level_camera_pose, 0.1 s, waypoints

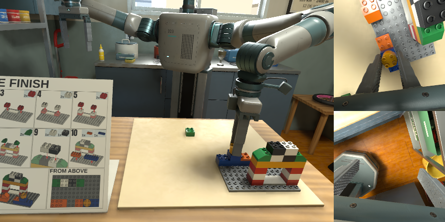R -402 128 992, 0 100 0, -90 0 44, 128. L 219 329 521, 0 100 0, -15 0 -99, 32. Base. Camera 399, 2 39 92, 100 -5 0
R399532498500600500410500544128 L555582380500600500485500401032 B500500500

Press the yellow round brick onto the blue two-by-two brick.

L555582380500600500485500401039
